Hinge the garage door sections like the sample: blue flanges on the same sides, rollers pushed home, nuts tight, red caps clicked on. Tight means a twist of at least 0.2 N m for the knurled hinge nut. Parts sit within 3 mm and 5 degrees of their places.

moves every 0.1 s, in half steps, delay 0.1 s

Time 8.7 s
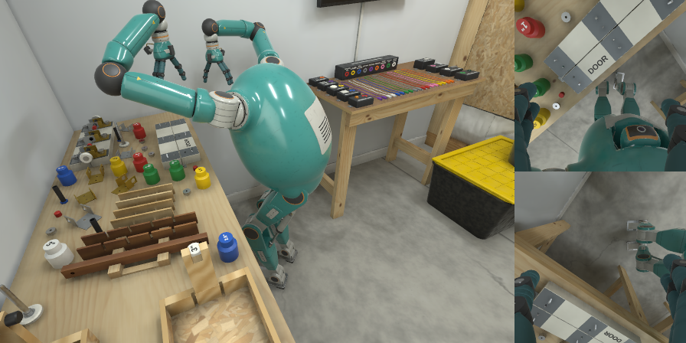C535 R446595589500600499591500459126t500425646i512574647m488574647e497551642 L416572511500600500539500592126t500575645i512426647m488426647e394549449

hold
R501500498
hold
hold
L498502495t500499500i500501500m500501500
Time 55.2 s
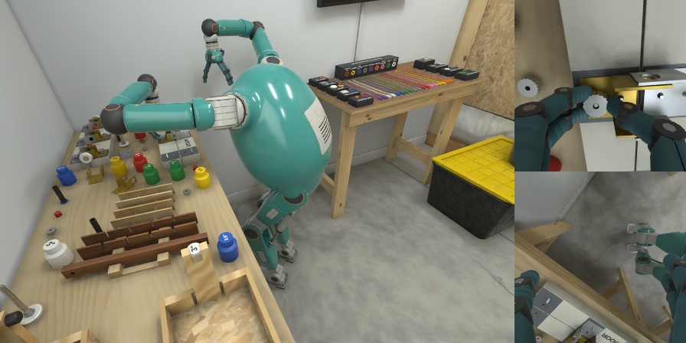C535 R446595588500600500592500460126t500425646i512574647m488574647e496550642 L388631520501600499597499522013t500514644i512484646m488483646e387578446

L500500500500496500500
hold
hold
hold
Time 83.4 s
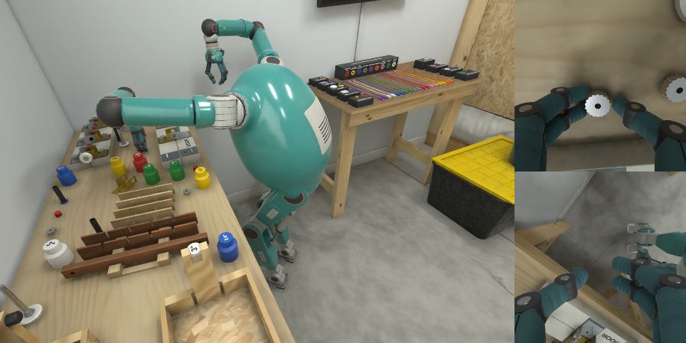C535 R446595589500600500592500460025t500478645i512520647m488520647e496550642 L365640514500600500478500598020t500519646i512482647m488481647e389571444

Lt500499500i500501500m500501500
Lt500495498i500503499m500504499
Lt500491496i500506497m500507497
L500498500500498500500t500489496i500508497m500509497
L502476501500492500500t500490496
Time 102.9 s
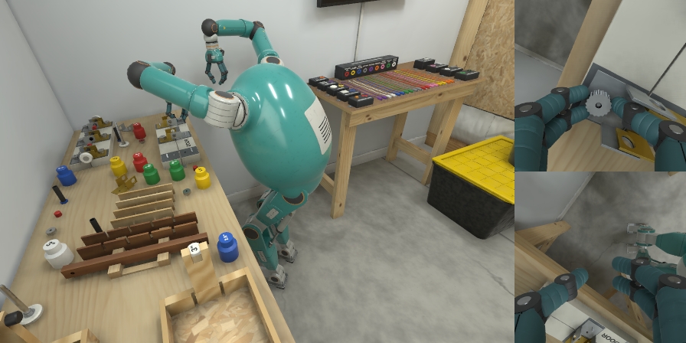C535 R446595589500600500592500460025t500478645i512520647m488520647e496550642 L395631566500600500431500428021t500519645i512481647m488482646e396558493

L502498501i500501500m500504501
Lt500499500m500499500
L500500500t500483494i500512495m500510496
Lt500472487i500521491m500518491
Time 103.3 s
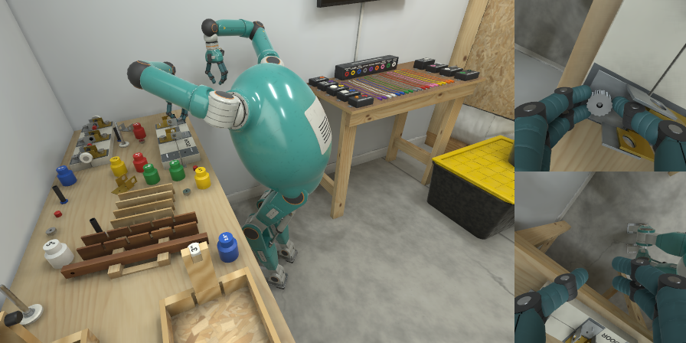C535 R446595589500600500592500460025t500478645i512520647m488520647e496550642 L395631566500600500431500428018t500519645i512484646m488483646e396558493

Lt500477489i500518493m500517493
Lt500475487i500520492m500519492
Lt500471484i500523490m500523490
Lt500468481i500526488m500526488
Lt500464477i500528485m500528486
Lt500461473i500530483m500531483
hold
L499498502500502500500t500462474i500530483
L499498502500516500500
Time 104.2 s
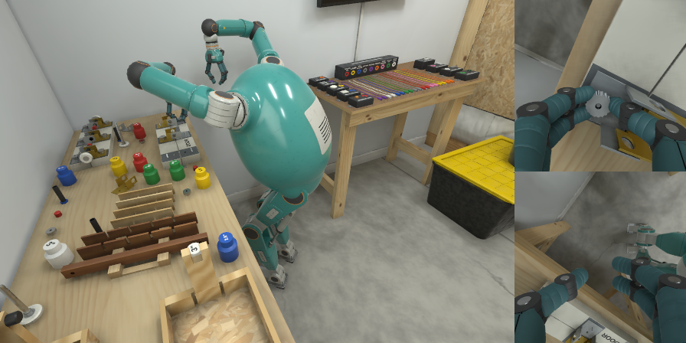C535 R446595588500600500592500460025t500478645i512520647m488520647e496550642 L395631566500600500431500428013t500516644i512486646m488485645e396558493

L499498502500530500500
L499498502499536502500
L499498502499536502500
L501498503500528500500
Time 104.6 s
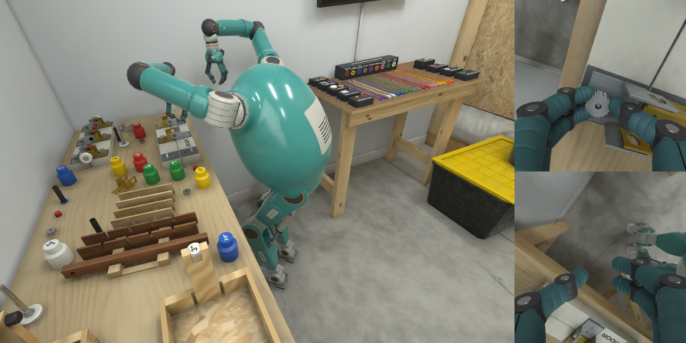C535 R446595588500600500592500460025t500478645i512520647m488520647e496550642 L394631566500600500418500443014t500516644i512486646m488485645e396559493

L501498503500520500500
L502498501500516500500
L502500501499514502500i500533482m500528485
L503500499499514502500
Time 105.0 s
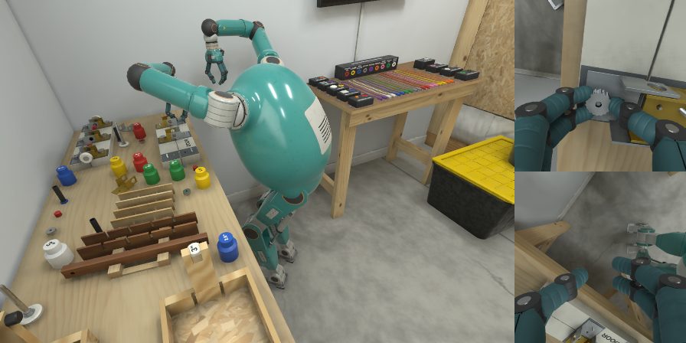C535 R446595589500600500592500460025t500478645i512520647m488520647e496550642 L394631567500600500410500456013t500516644i512485646m488487645e396560493

L503498499500514500500
L501500498500514500500
L503500499498514499500
L503500499498514499500
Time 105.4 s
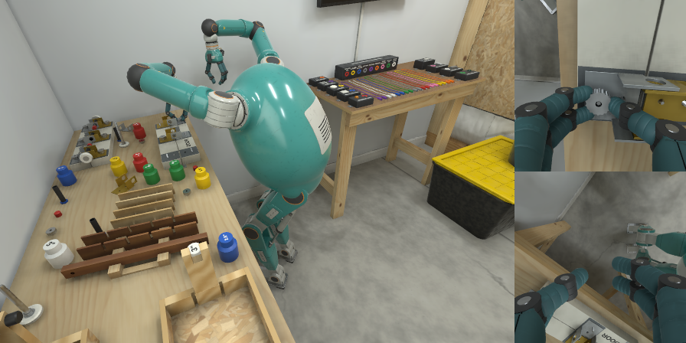C535 R446595589500600500592500460025t500478645i512520647m488520647e496550642 L394631567500600500407500463013t500516644i512484646m488487645e396560493

L503500499500514500500
L502500496500514500500
L502500496500514500500
L501500498499514502500
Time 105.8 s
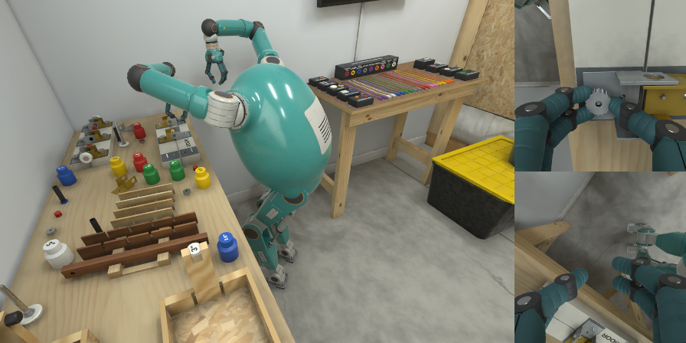C535 R446595589500600500592500460025t500478645i512520647m488520647e496550642 L394631567500600500404500471013t500516644i512484646m488487645e395561493

L500500500500496500500
hold
hold
Li500534481
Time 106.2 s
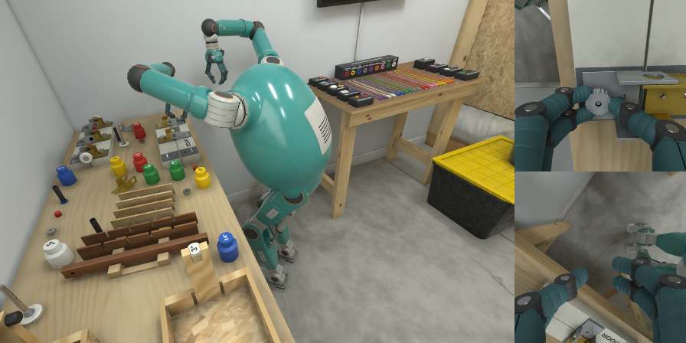C535 R446595589500600500592500460025t500478645i512520647m488520647e496550642 L394631567501600500405500470013t500516644i512484646m488487645e395561493

hold
Lt500479490i500519492m500514494
Lt500499500i500501500m500501500
Lt500501500i500499500m500499500
Lt500502500i500498500m500498500
L501500498t500503500i500497500m500497500
Lt500506500i500493500m500492500
Lt500508500i500493500m500490500
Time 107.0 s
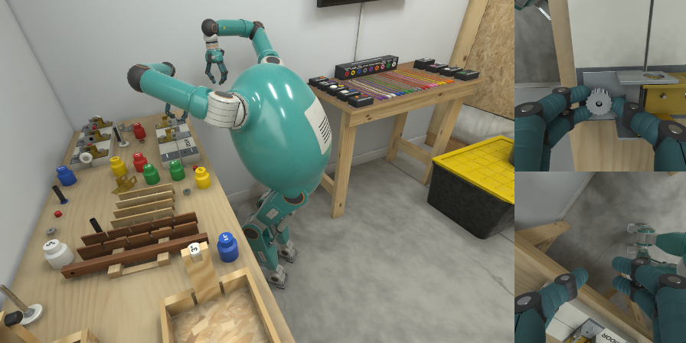C535 R446595589500600500592500460025t500478645i512520647m488520647e496550642 L394631567500600500404500471022t500521645i512480647m488482646e395561493

Li500495500m500491501
Lt500507501i500498500m500495501
Lt500507502m500499501
Lt500507502
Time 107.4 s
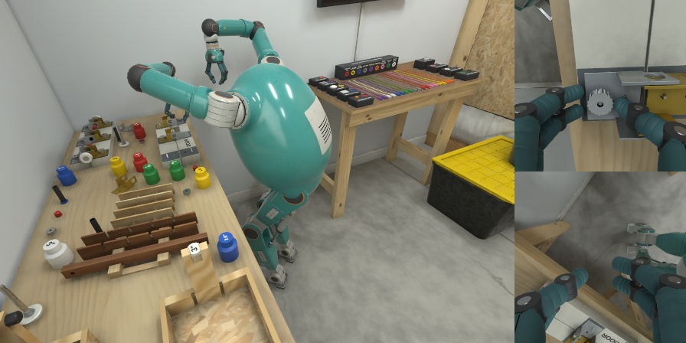C535 R446595589500600500592500460025t500478645i512520647m488520647e496550642 L395631567500600500404500471032t500524644i512475647m488475647e395561493

Lt500508502
L496484500t500508502
L496452500t500509502
L490422492500494500500t500502501
L479408478500484500500t500497500
L457428458500478500500t500495499
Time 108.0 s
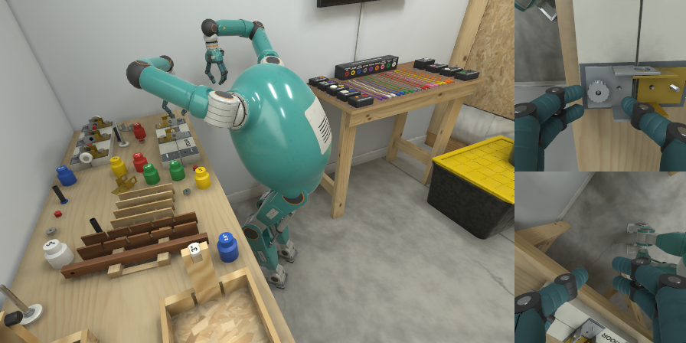C535 R446595589500600500592500460025t500478645i512520647m488520647e496550642 L393619566500600500405500468039t500531646i512475647m488475647e397554490

L434470440500478500500
L421504429500480500500
L418520425500480500500t500499500
L419526423500478500500
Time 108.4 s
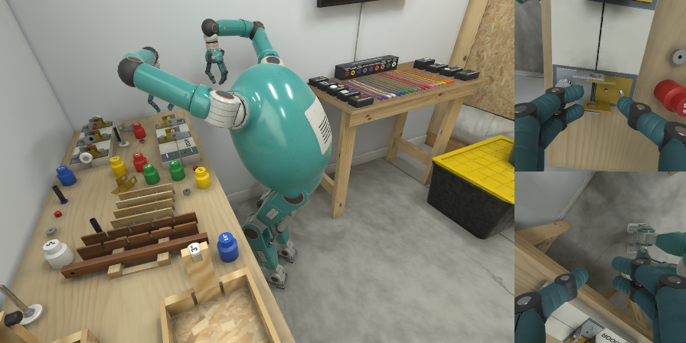C535 R446595589500600500592500460025t500478645i512520647m488520647e496550642 L376615551500600500413500451035t500527645i512475647m488475647e393554477

L418528425499478502500
L421532429499478502500
L428540434500480500500
L445548449500482500500
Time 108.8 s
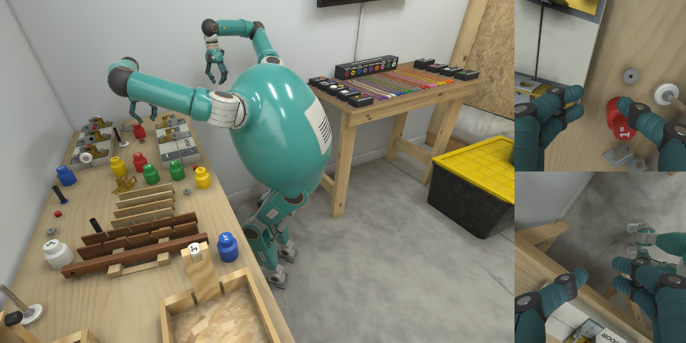C535 R446595589500600500592500460025t500478645i512520647m488520647e496550642 L360622536500600500422500438034t500526645i512475647m488475647e390558467

L467556469500486500500e493520486
L486546488499492502500
hold
L502506501
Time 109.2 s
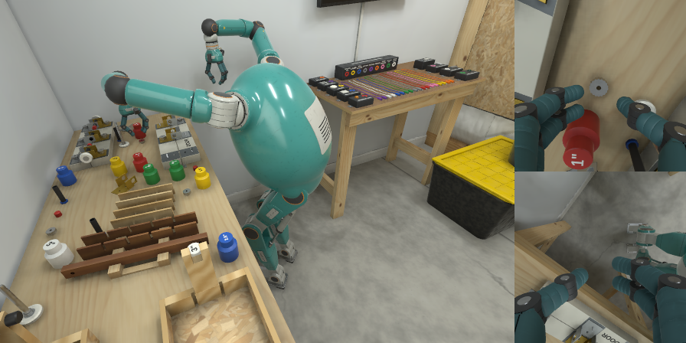C535 R446595589500600500592500460025t500478645i512520647m488520647e496550642 L355630531500600500426500432034t500526645i512475647m488475647e389562465

L502500501500500500500
L500500500
L500508500
L499522502
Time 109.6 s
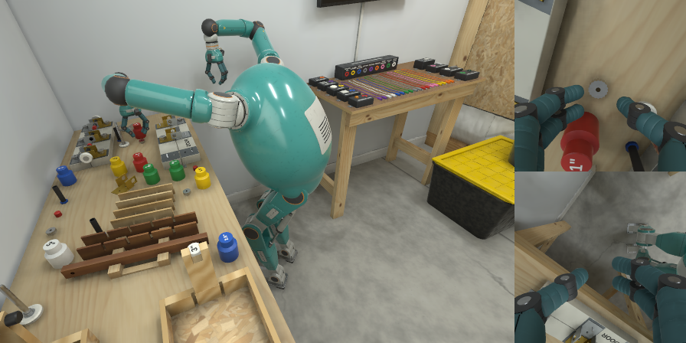C535 R446595589500600500592500460025t500478645i512520647m488520647e496550642 L355631531500600500426500432034t500526645i512475647m488475647e389562465

L499532502
L500534500501498498500
L502532501
L500528500500500500500
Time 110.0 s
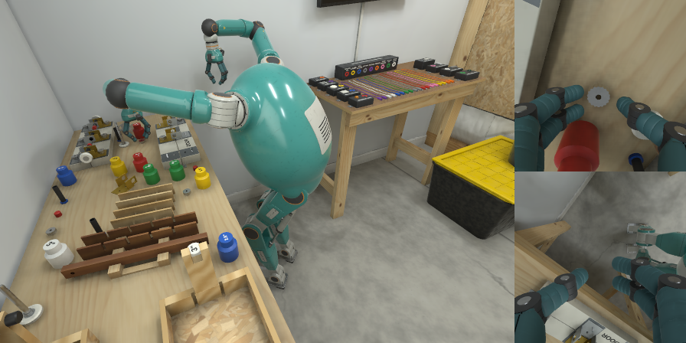C535 R446595589500600500592500460025t500478645i512520647m488520647e496550642 L355638531500600500427500432034t500526645i512475647m488475647e388566465

L500520500
hold
hold
hold
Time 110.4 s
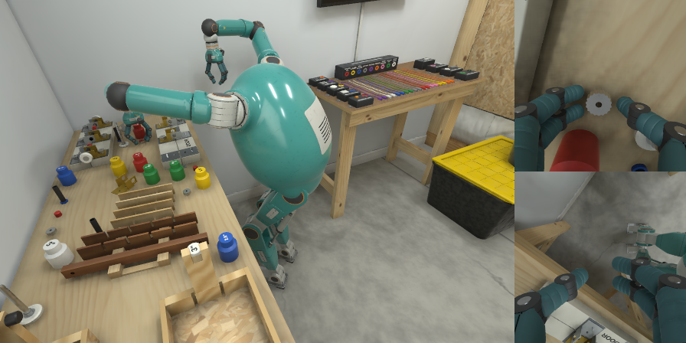C535 R446595589500600500592500460025t500478645i512520647m488520647e496550642 L355641531500600500427500432034t500526645i512475647m488475647e387567466

Lt500492500i500508500m500509500
Lt500499500i500501500m500502500
Lt500495499i500504499m500504499
Lt500495500i500505500m500506500
Lt500495500i500505500m500505500
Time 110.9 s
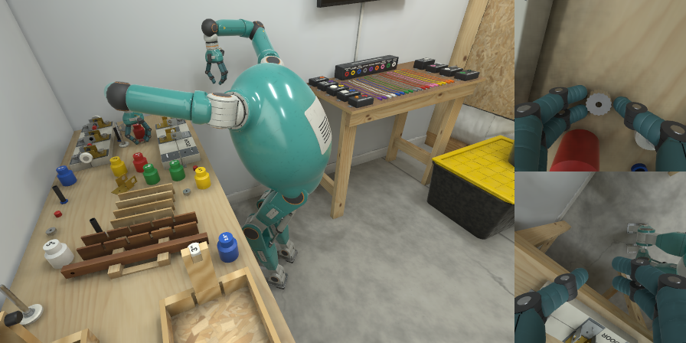C535 R446595589500600500592500460025t500478645i512520647m488520647e496550642 L355640531500600500427500432024t500521645i512479646m488480646e387567466

hold
Lt500499500m500501500
Lt500496499i500503499m500504499
Lt500491497i500506498m500507498
Lt500489496i500508497m500509497
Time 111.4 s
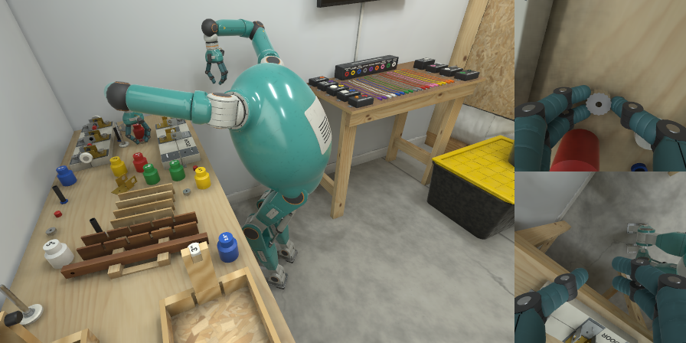C535 R446595589500600500592500460025t500478645i512520647m488520647e496550642 L355640531500600500427500432018t500518645i512483646m488484647e387567466

L500486500500504500500
L500458500500514500500t500490496i500508498m500509497
L500444500500530500500
L502452501500550500500
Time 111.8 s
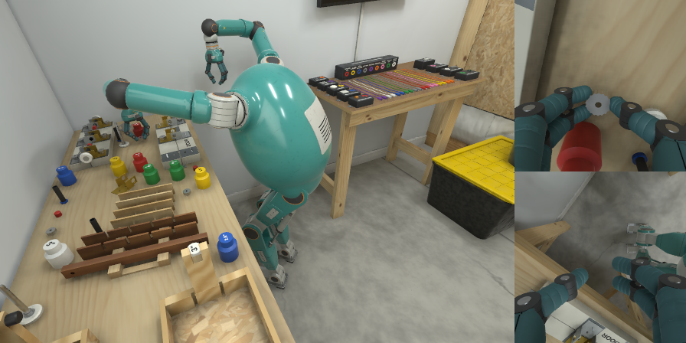C535 R446595589500600500592500460025t500478645i512520647m488520647e496550642 L355633531500600500419500441017t500517645i512483646m488484647e388564465

L501460503500564500500
L501464503498568499500
L502464505498568499500
L505464509500568500500
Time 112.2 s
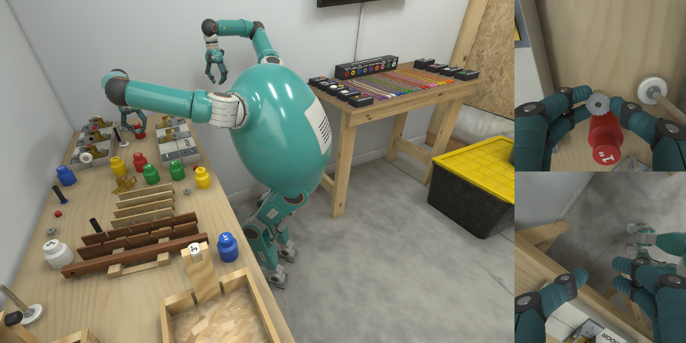C535 R446595589500600500592500460025t500478645i512520647m488520647e496550642 L356625532500600500401500486017t500517645i512483647m488484647e389562465

L509464510500570500500
L510468513500570500500
L510472517500568500500
L511474520500568500500
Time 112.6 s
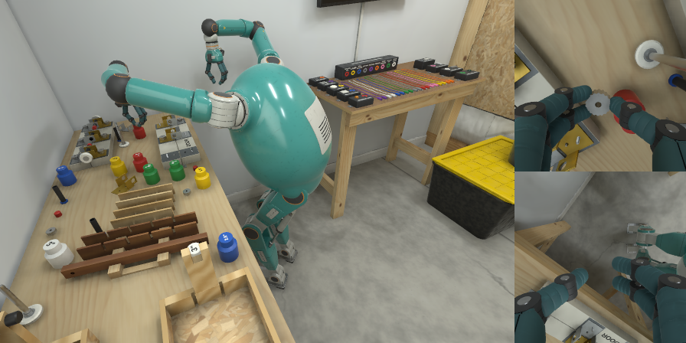C535 R446595589500600500592500460025t500478645i512520647m488520647e496550642 L357618535500600500407500536017t500517645i512483647m488484647e389560467

L514478523500568500500e503492519
L517484527500568500500e504492521
L518488529500568500500
L520494530500568500500
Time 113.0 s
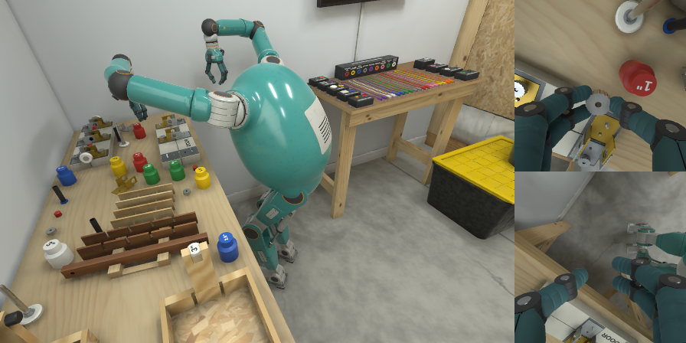C535 R446595589500600500592500460025t500478645i512520647m488520647e496550642 L361614540501600500437500577017t500517645i512483647m488484647e390559471

L519498532499568502500
L519502532499570502500
L520502530500570500500
L518504529500568500500
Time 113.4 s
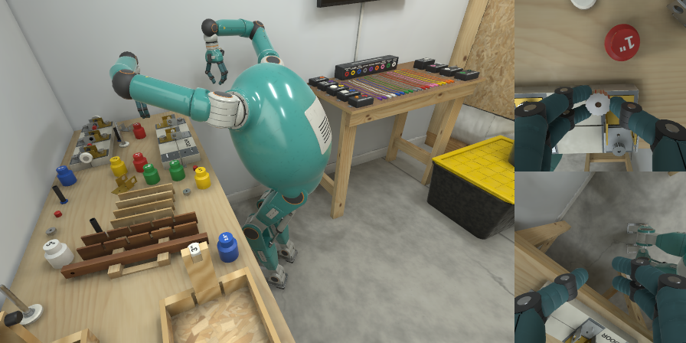C535 R446595589500600500592500460025t500478645i512520647m488520647e496550642 L365614547500600500483500599017t500517645i512483647m488484647e390561477

L518506531500568500500
L518508529500568500500
L518510529500568500500
L519516527500568500500
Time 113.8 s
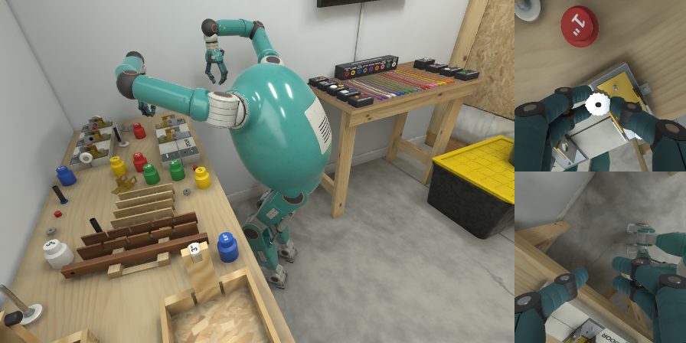C535 R446595589500600500592500460025t500478645i512520647m488520647e496550642 L369616554500600500534500594017t500517645i512483647m488484647e391563482

L516522524500568500500
L511526520500570500500
L507532514500562500500
L504542506500550500500
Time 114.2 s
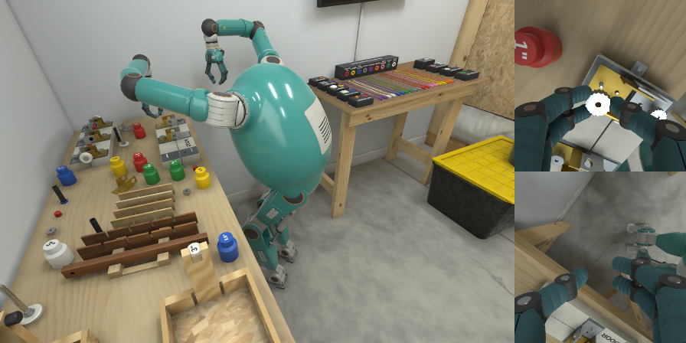C535 R446595589500600500592500460025t500478645i512520647m488520647e496550642 L372623558500600500577500563017t500517645i512483647m488484647e391567485

L502536501500532500500
L500518500500514500500
hold
hold
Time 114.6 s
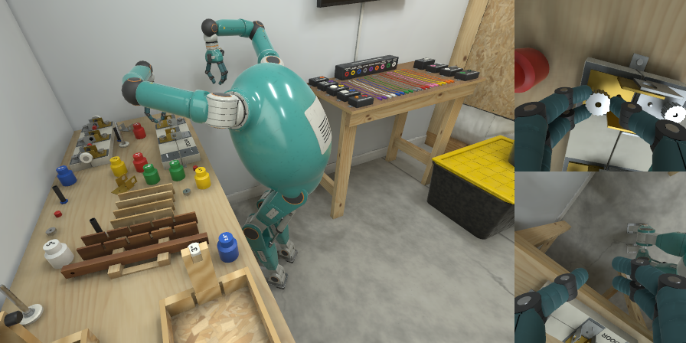C535 R446595589500600500592500460025t500478645i512520647m488520647e496550642 L372626558500600500583500555017t500517645i512483647m488484647e390570486

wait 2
L498500499
L498504499
L498508499
L500512500
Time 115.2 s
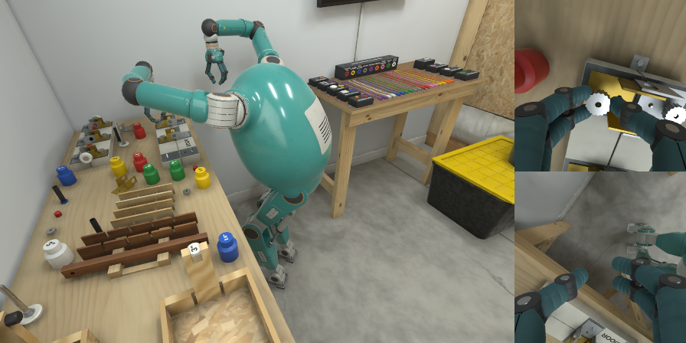C535 R446595589500600500592500460025t500478645i512520647m488520647e496550642 L372627558500600500583500555017t500517645i512483647m488484647e390570485

L500512500
L500512500
L500510500
L500508500
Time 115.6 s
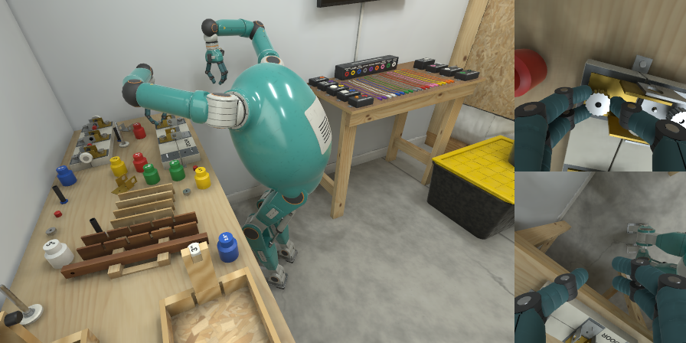C535 R446595589500600500592500460025t500478645i512520647m488520647e496550642 L372630558500600500583500555017t500517645i512483647m488484647e390571485

L500504500
hold
hold
L500500500500524500500
L499498497500546500500
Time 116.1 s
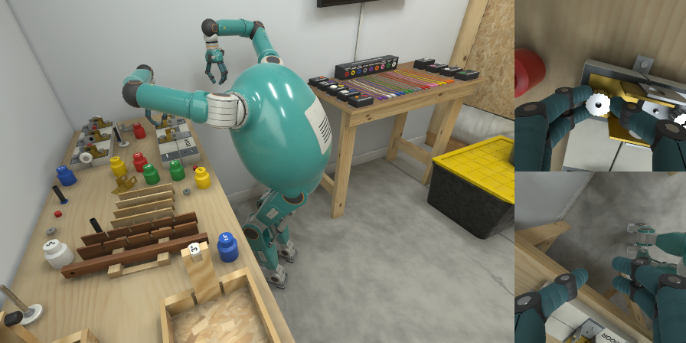C535 R446595589500600500592500460025t500478645i512520647m488520647e496550642 L372630558500600500584500554017t500517645i512484647m488484647e390572485

L499498497500556500500e499496497
L498500499500552500500
L498498499500532500500
L498498499500512500500
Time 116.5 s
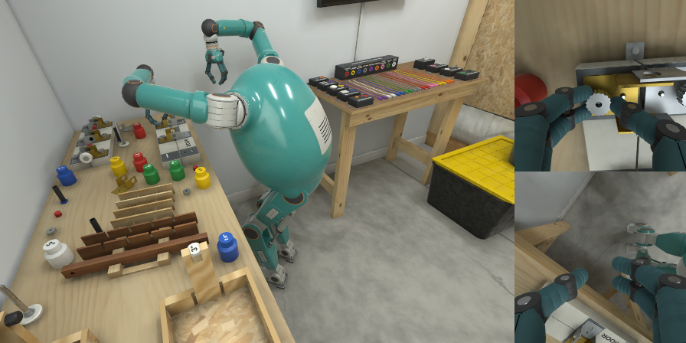C535 R446595589500600500592500460025t500478645i512520647m488520647e496550642 L372630558500600500599500517017t500518645i512484647m488484647e390571485

hold
hold
Lt500495499i500504499m500504499
L494498504501500498500t500499500i500500501m500500501
L477498514501504498500t500501500i500498500m500498500
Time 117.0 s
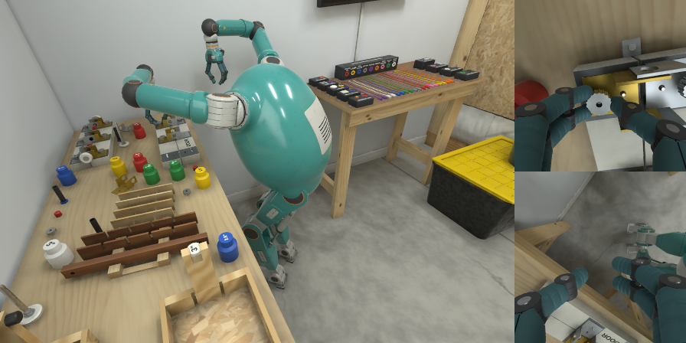C535 R446595589500600500592500460025t500478645i512520647m488520647e496550642 L372630558500600500599500516018t500519646i512484647m488484647e390572485

L463500515500500500500t500501499i500497500m500498500
L480502485499460502500
L505502450497420501500
L531502456498426499500t500493498
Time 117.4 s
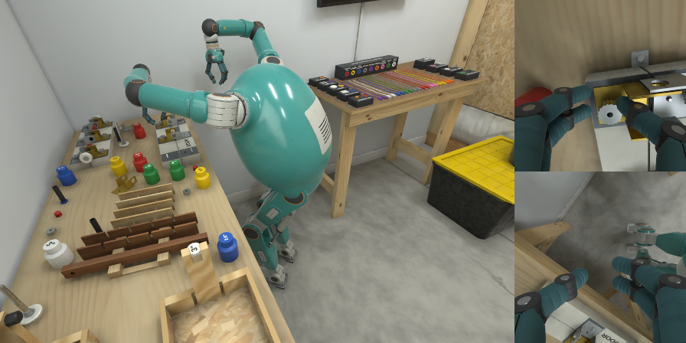C535 R446595589500600500592500460025t500478645i512520647m488520647e496550642 L370630556501600500591499542030t500529647i512482647m488483647e390571484

L542502487500456500500t500490498
L532502522500506500500t500491498
L511500541498550499500t500497500i500499500m500498500
L494500545500570500500t500500501i500504499
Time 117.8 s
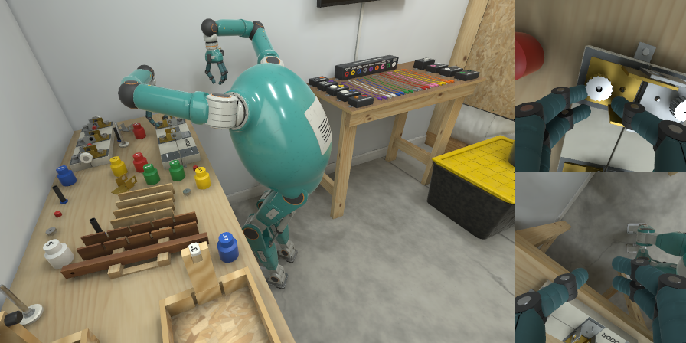C535 R446595588500600500592500460025t500478645i512520647m488520647e496550642 L375630556500600500587500549023t500519645i512475648m488482647e390571485

L483500541500572500500t500502501i500509498
L469500522503548499500i500506498m500506498
L459502494501508498500i500502500m500507498
L476502460500458500500m500502499
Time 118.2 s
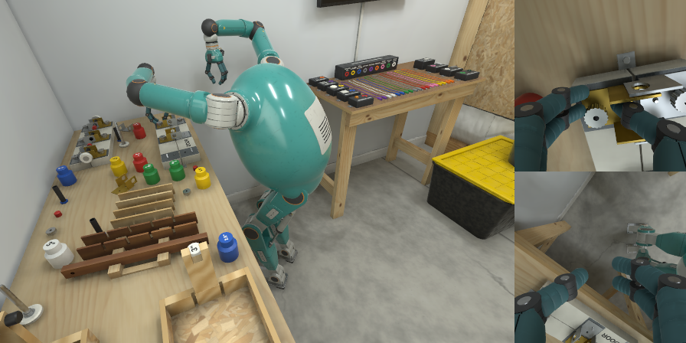C535 R446595589500600500592500460025t500478645i512520647m488520647e496550642 L370630562501600500599499512022t500520646i512482646m488480647e392573490

L505500440499420502500i500499500e481484436
L529502449497424501500e486484440
L542502483500452500500t500490497e495488476
L534502518500500500500t500491497
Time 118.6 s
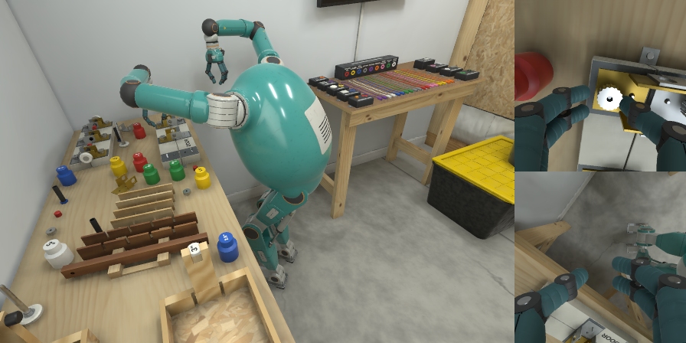C535 R446595588500600500592500460025t500478645i512520647m488520647e496550642 L373630554500600500582499557024t500522646i512481646m488481646e389570481

L514500538498546499500t500497499
L496500546498570499500t500501500
L484500543501576498500t500502501i500509499
L470500525503552499500i500508499
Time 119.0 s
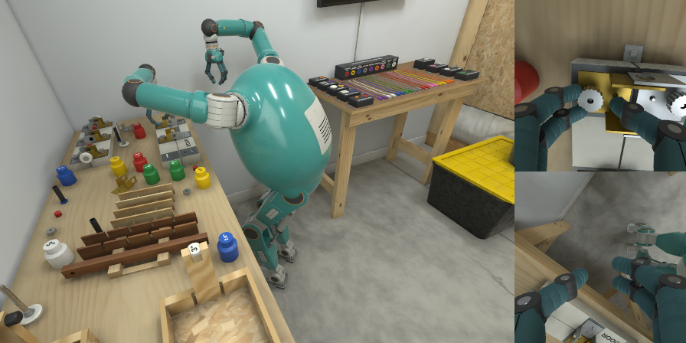C535 R446595588500600500592500460025t500478645i512520647m488520647e496550642 L373630560500600499596500526026t500519645i512477647m488474648e391572489

L458502496500514500500i500502500m500508499
L472500463500464500500m500503500
L503500441500420500500m500501500
L528502447499420502500t500496499i500499500
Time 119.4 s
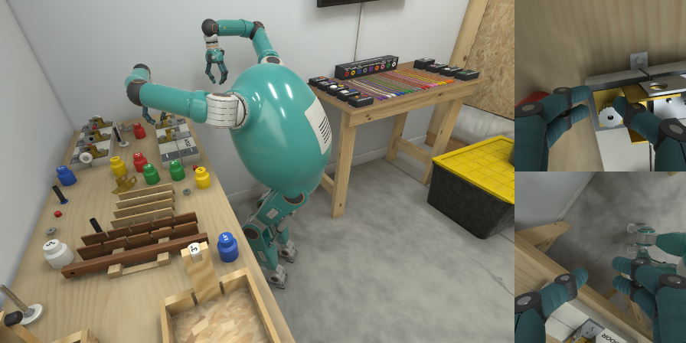C535 R446595589500600500592500460025t500478645i512520647m488520647e496550642 L369630559501600500595499530028t500526647i512481647m488481647e390572485

L541502478499448502500t500491498
L534500516500496500500t500491498
L516500539498542499500t500497499
L497500544501568498500t500501500
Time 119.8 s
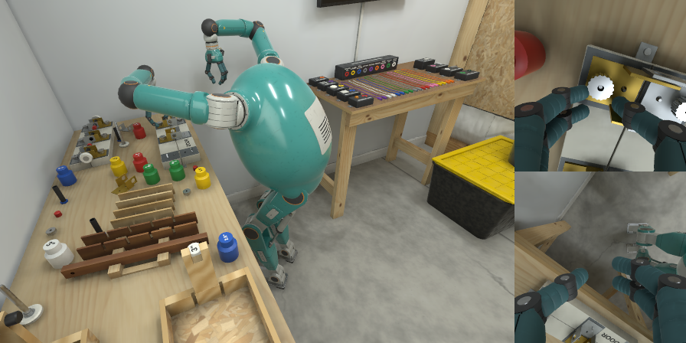C535 R446595588500600500592500460025t500478645i512520647m488520647e496550642 L375630556500600500586500551024t500519645i512476648m488481647e390571484

L486500544501576498500i500508498
L472500527503554499500i500508498
L459502500500518500500i500503499m500508498
L469502466500468500500i500501500m500504499
